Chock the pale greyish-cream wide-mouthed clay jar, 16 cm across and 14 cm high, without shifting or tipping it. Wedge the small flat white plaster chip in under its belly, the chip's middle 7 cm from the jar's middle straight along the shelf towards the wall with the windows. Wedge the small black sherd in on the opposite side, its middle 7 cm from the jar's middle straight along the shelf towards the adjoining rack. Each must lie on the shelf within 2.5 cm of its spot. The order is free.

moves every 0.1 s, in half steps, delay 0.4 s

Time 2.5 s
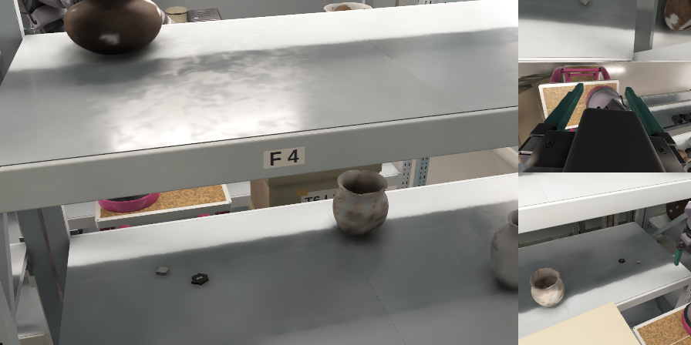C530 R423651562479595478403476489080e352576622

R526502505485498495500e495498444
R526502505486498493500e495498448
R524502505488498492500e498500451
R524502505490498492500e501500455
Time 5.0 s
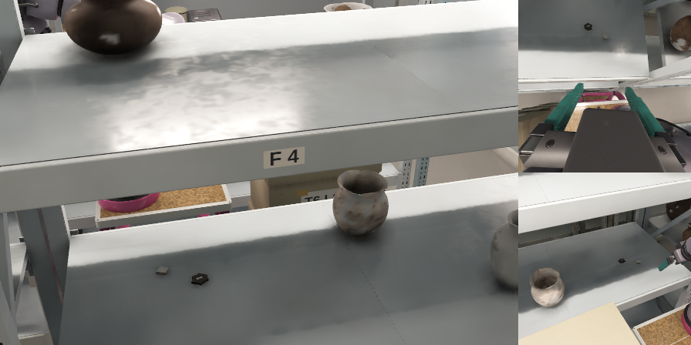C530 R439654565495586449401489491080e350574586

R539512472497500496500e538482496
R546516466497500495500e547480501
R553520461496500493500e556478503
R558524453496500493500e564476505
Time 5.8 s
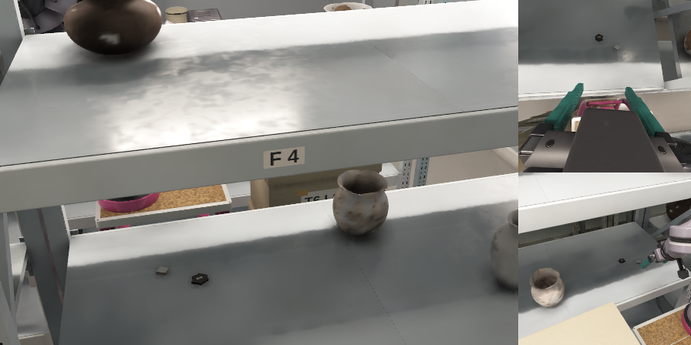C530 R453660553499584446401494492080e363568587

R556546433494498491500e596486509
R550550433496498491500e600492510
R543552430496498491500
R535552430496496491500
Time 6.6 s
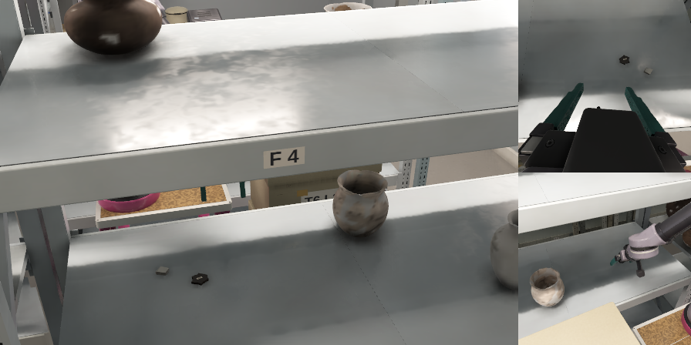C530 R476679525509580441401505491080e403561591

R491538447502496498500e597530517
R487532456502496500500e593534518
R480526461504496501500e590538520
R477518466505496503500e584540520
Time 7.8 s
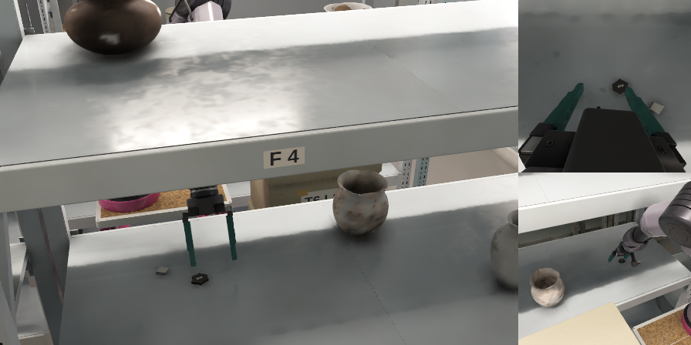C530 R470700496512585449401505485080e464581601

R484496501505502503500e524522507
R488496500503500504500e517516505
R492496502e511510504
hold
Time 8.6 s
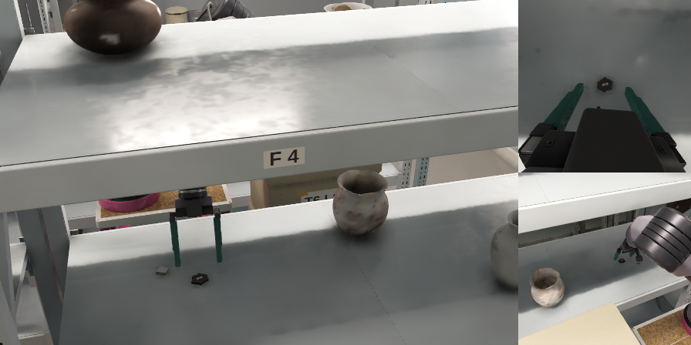C530 R462699494507589454401500486080e477592604

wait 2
R498508492500498500480
R501520484500496500500
R501530484500496500500
R500532492
R499526496
R500518500
R498510500
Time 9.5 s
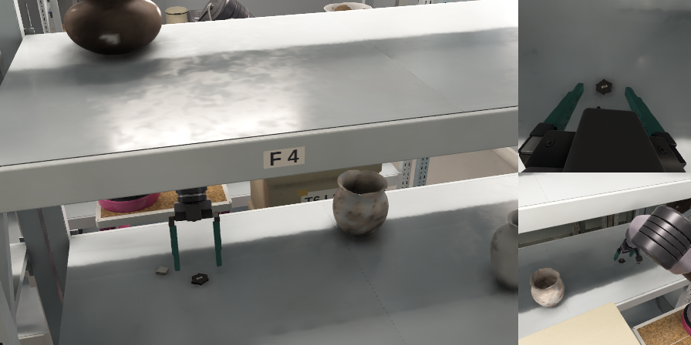C530 R462701492507589455401500484071e478593601

R498502502
hold
R500502500500500500460
R500502500500500500460
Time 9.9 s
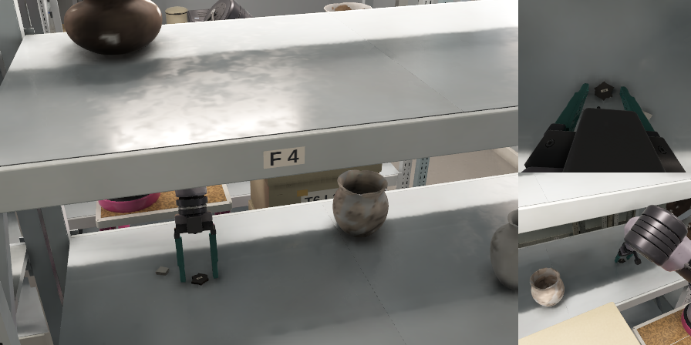C530 R463708491507589455401500484060e480595596

R500502500500500500460
R500502500500500500460
R500502500500498500490
R500502500500500500490
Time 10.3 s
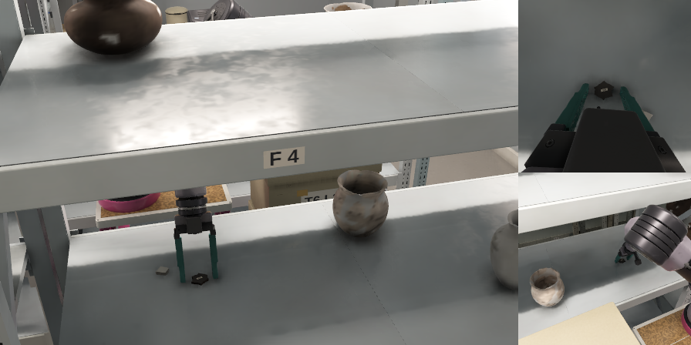C530 R462708491508589455401500484060e480595596

R502506500500500500490
R502508500500500502490
R500508500500500502490
hold
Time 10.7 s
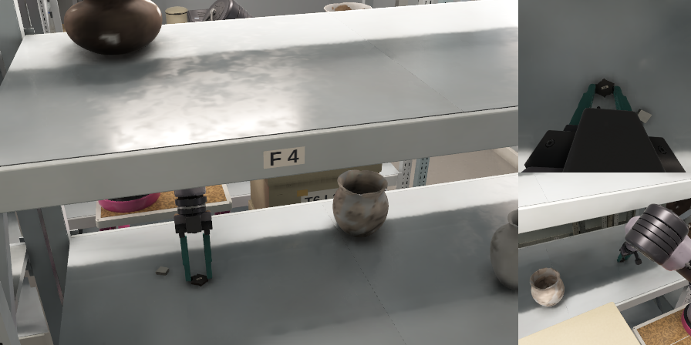C530 R462707491508589454401501483035e480594596

hold
hold
hold
hold
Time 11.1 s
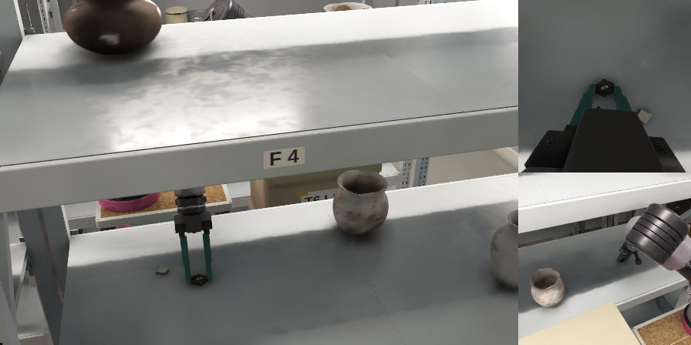C530 R462707491509588454401501483035e479594596

R501498504503500504508e506506507
R499486506e499500515
R500472510500500502508e488490523
R498466511500500500497e482484524
R498476509e489490517
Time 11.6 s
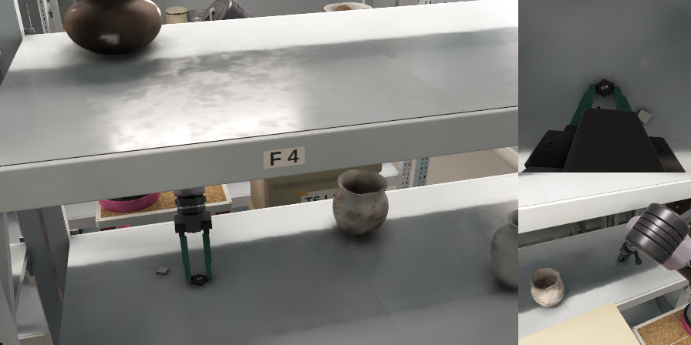C530 R462707491508588454401501484035e479594596

Re497498507
hold
hold
R498498502500500500497
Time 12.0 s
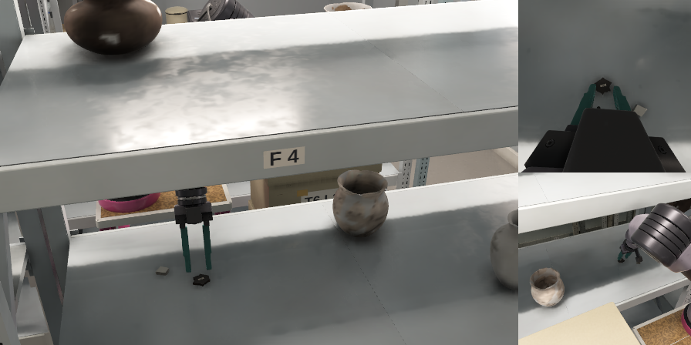C530 R462702493507589455401500483033e477592600

hold
R500498502500500500497
hold
R500498500500500500497
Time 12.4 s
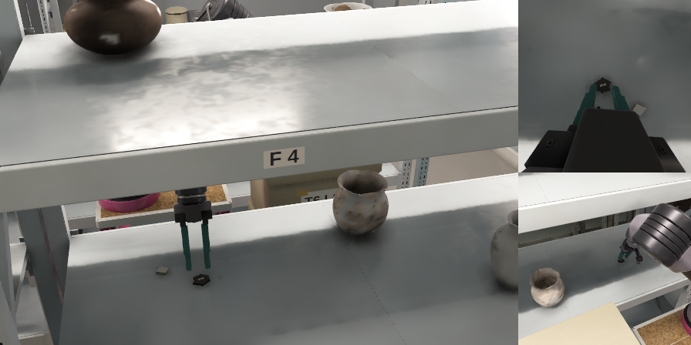C530 R462701493507589455401500483026e477592601

R498498500
R498498502500500500497
hold
R498498502500500500497
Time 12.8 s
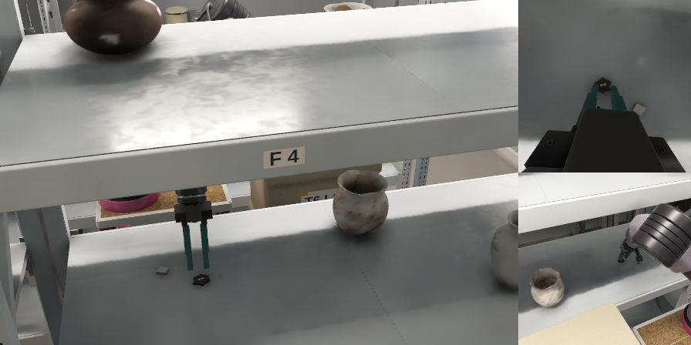C530 R462701493507589455401500483020e477592601

hold
R500498500500500500497
hold
R498498502500500500497
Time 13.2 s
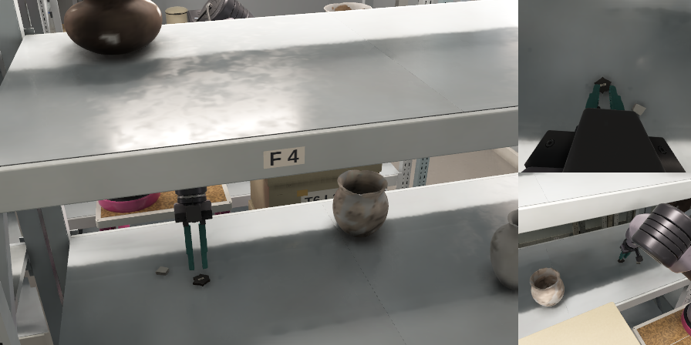C530 R462701493507589455401500483014e477592601

R498498502
R500498502500500500497
hold
R498498502500500500540
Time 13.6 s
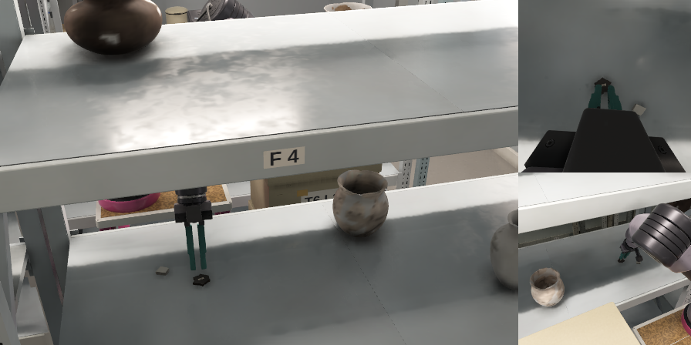C530 R462701493507589455401499483007e477592601

R498498502500500500540
R498498500500500500540
R500498500498500500540
R500498502498500500540
R498498502500500500540
R498498500500500498530
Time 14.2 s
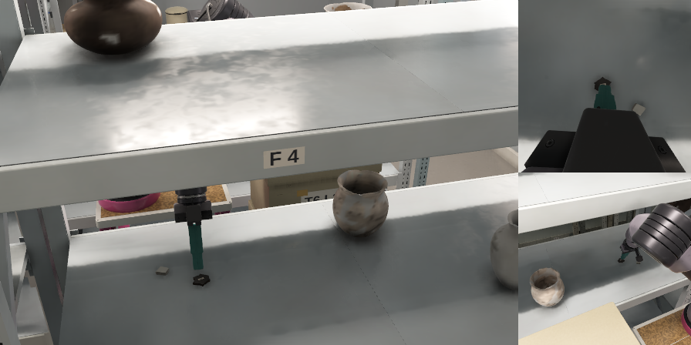C530 R462701493507589455401499483000e477592601

hold
R498498502500500500500
hold
hold
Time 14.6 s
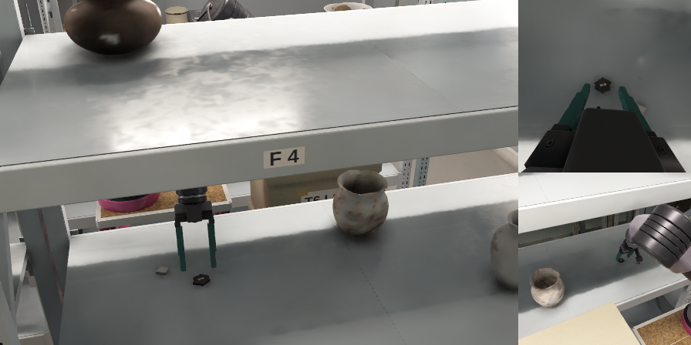C530 R462701493507589455401499483059e477592601

R505504495500502500490
R508514488500504500500
R506520489
R503524493500502500500
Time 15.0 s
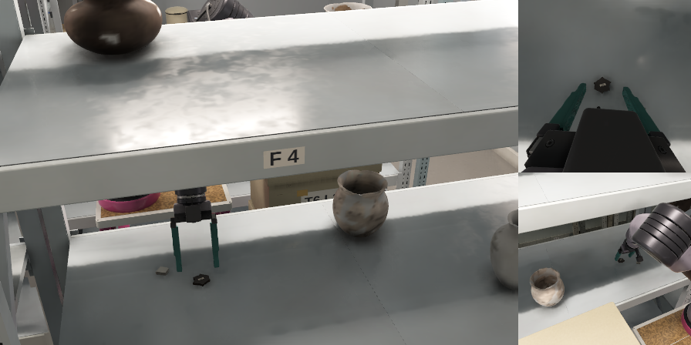C530 R462701493507589455401500483070e477592601

R502520498
R498514500
R498508502
hold
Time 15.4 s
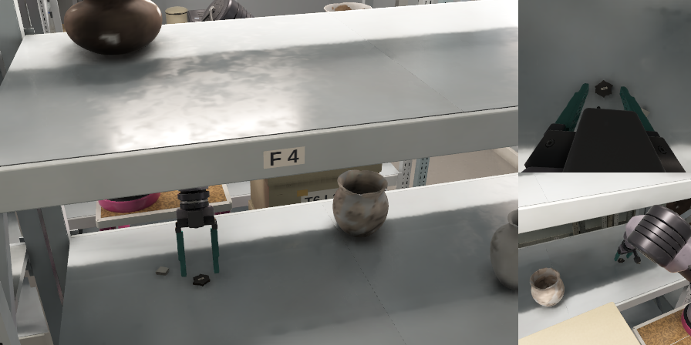C530 R463704491506589455401500485060e479594598

hold
R500500502
R500500502500500500460
R498500502500500500460
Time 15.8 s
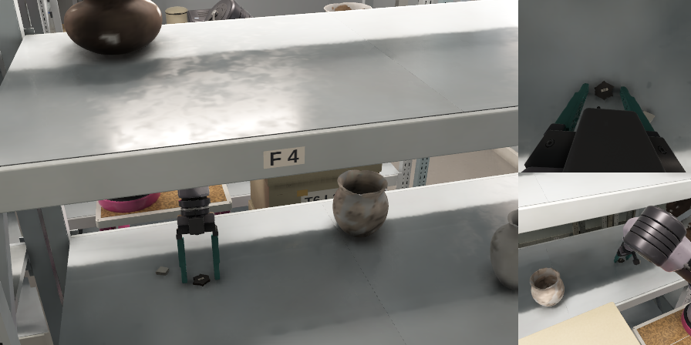C530 R463708490506589455401500486060e480595596

R498500502500500500460
hold
R500500502500500500490
R500500502500500500490
R500500502500500500490
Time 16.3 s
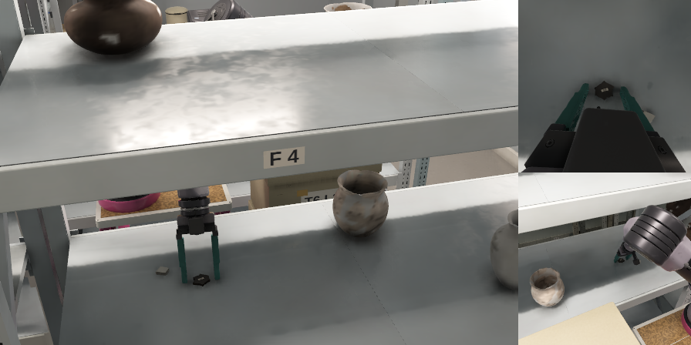C530 R463708490507589455401500486060e480595596

hold
hold
R499490504500500502508e502502508
R499484506e499500515
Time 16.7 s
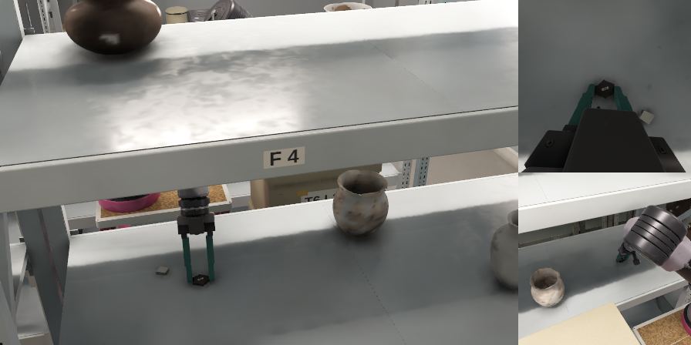C530 R463708490507589454401500486037e480595596

R498470509e490490520
R496464511500500500497e484486524
R498476509e489490517
Re497498505
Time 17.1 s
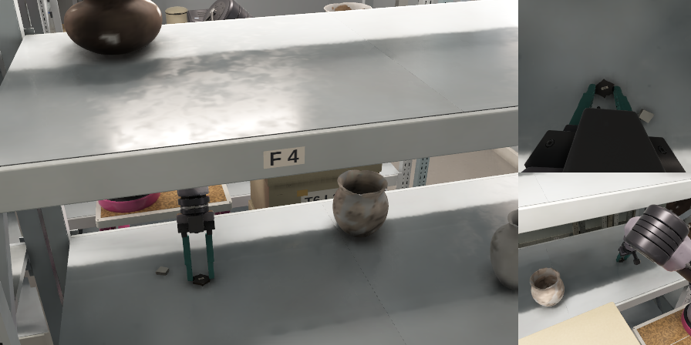C530 R463707491507589454401500486035e480595597

hold
hold
R500498502500500500497
hold
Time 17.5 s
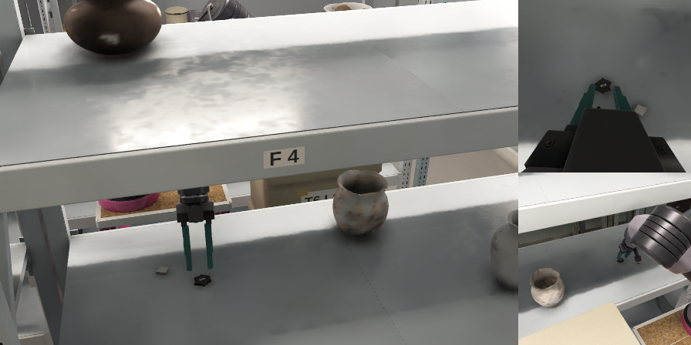C530 R463701492506589455401499486034e478592601

R498498502500500500497
hold
R498498500500500500497
hold
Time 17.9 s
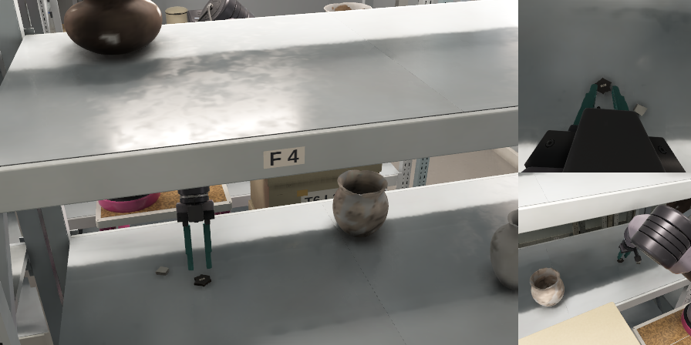C530 R463701492506589455401499486028e478592601

R500498502500500500497
hold
R498498502500500500497
hold
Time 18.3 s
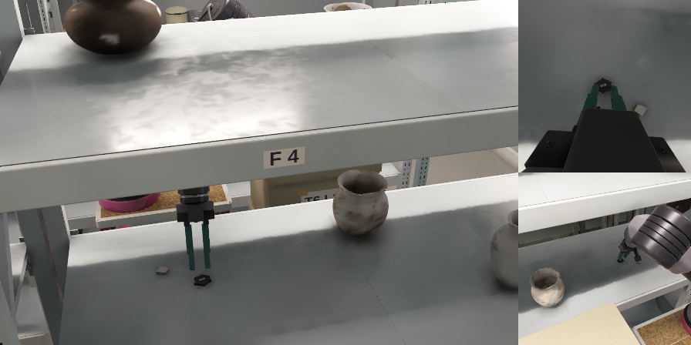C530 R463701492506589455401499486022e478592601

R498498500500500500497
hold
R500498502500500500497
hold
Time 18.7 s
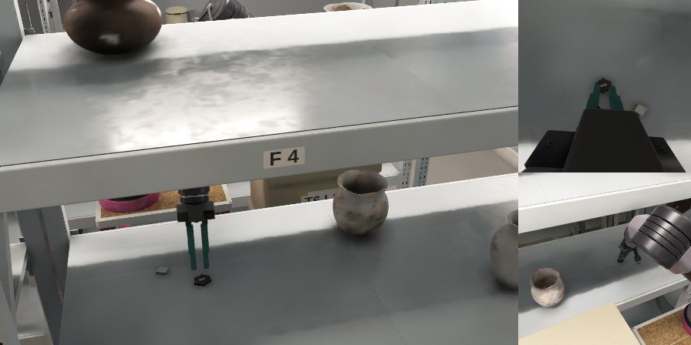C530 R463701492506589455401499486016e478592601

R500498502500500500497
hold
R498498502500500500497
R498498500500496500500e502502500
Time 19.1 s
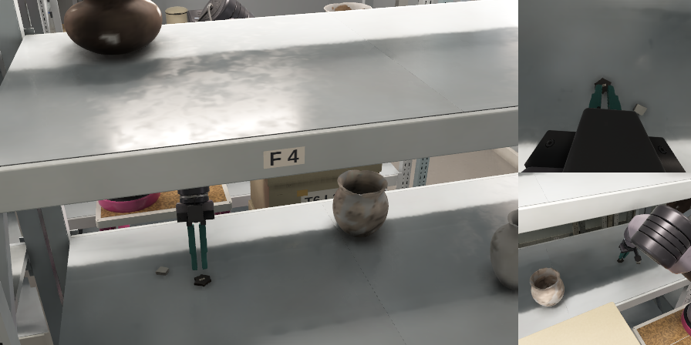C530 R463701492506589455401499486010e478592601

R498498500502492500500e509510496
R498498500506486501500e519520492
R500496502508478500500e528528488
R500492500508470498500e534536485
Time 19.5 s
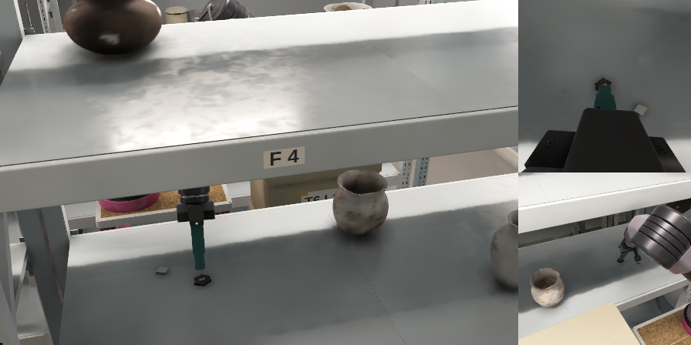C530 R463701492506589455401499486000e478592601

R502488500506464499500e537542480
R504484501504460499500e536544478
R506480501504458497500e536546474
R506478501502456498500e533546473
